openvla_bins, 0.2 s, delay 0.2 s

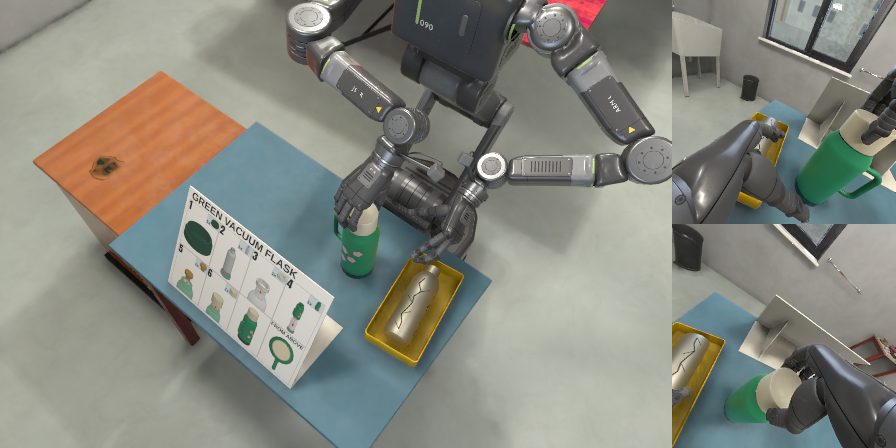R 60 -17 1124, -2 51 86, -75 56 -35, 56, tips 15 12 124, 21 82 125, 3 83 125, -13 75 122, -28 77 109. L 179 24 1203, -83 30 47, -2 -86 51, 96, tips 15 13 123, 23 -104 125, 6 -106 125, -10 -40 66, -22 -40 59. Base. Camera 1926, 2 -51 -86

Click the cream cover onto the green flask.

128 132 136 128 128 128 108 128 128 128 128 128 128 128 128 128 128 128 128 128 128 128 128 127 128 128 128 128 255 128 128 128 128 128 128 128 128 128 128 128 128 128 128 128 128 128 128
